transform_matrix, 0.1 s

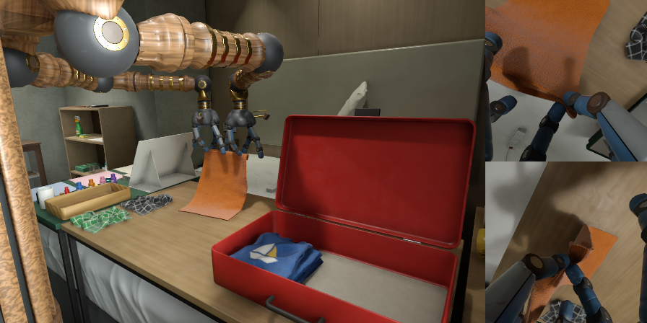R 804 61 242, 2 -1 -100, -98 19 -2, 0, tips 0 -7 179, 115 0 177, -1 13 178, -116 0 177. L 779 244 244, 2 0 -100, -98 19 -2, 2, tips 0 8 179, 116 0 177, 0 -14 179, -116 0 177. Base. Camera -184 -768 502, 75 63 -23, 64 -77 -4
right matrix: -0.194 -0.981 0.021 0.804 -0.981 0.194 -0.007 0.061 0.003 -0.022 -1.000 0.242; gripper: 0.000; thumb: 0.000 -0.007 0.179; index: 0.115 0.000 0.177; middle: -0.001 0.013 0.178; ring: -0.116 0.000 0.177
left matrix: -0.186 -0.982 0.025 0.779 -0.983 0.186 -0.001 0.244 -0.004 -0.025 -1.000 0.244; gripper: 0.002; thumb: 0.000 0.008 0.179; index: 0.116 0.000 0.177; middle: 0.000 -0.014 0.179; ring: -0.116 0.000 0.177
base: 0.000 0.000 0.000

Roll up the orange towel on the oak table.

right matrix: -0.163 -0.986 0.034 0.807 -0.987 0.162 -0.008 0.070 0.002 -0.035 -0.999 0.268; thumb: 0.000 0.008 0.169; middle: 0.000 -0.008 0.166
left matrix: -0.161 -0.987 0.030 0.780 -0.987 0.161 -0.002 0.254 -0.003 -0.030 -1.000 0.269; gripper: 0.000; thumb: 0.000 -0.008 0.170; index: 0.115 0.000 0.177; middle: 0.000 0.009 0.166
base: 0.000 0.000 0.001
